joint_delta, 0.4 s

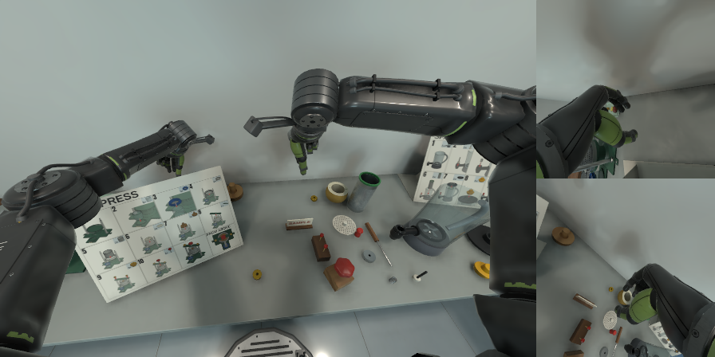R joints 112 34 -92 112 75 -95 72, 471 -125 329, -5 -20 -98, 100 0 -5, 19, tips 15 23 124, 15 70 126, 6 44 74, -10 40 66, -22 39 60. L joints 86 26 -91 56 47 -87 63, 653 307 172, -20 26 -94, -81 -59 0, 44, tips 15 -18 125, 24 -76 125, 6 -76 125, -10 -40 66, -21 -39 60. Torso joints 451. Base. Camera 107 -8 625, 73 -6 -68, -8 -100 0

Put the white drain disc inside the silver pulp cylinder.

R500499500499500500500501t500501500i500501500m500500500r500500500l500500500 L500500500500500501499500t500500500i500500500m500500500r500500500l500500500 B500401499
